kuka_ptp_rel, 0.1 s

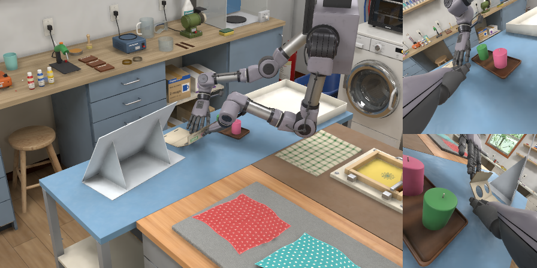R joints 38 -12 43 26 -78 -78, 553 -46 -8, -10 -2 -100, 14 99 -3, 31, tips 55 104 74, 30 143 97, 5 157 97, -20 145 97, -44 122 86. L joints 0 -3 110 25 -90 -32, 415 162 54, -19 -11 -98, -76 65 7, 27, tips 56 -104 74, 30 -144 97, 5 -147 109, -20 -142 99, -44 -122 86. Torso joints 661. Base. Camera 62 2159 1212, 20 -85 -49, -97 -22 0

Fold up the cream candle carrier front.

R: PTP_REL {A1 -0.03, A2 0.00, A3 0.05, A4 -0.01, A5 -0.02, A6 0.01}
R: GRIP(26.8)
R: SET_middle({middle_x 0.0, middle_y -1.8, middle_z 1.2})
L: PTP_REL {A1 1.27, A2 -0.74, A3 -0.57, A4 -0.73, A5 -0.69, A6 0.16}
L: GRIP(28.5)
L: SET_middle({middle_x 0.0, middle_y -1.4, middle_z -1.1})
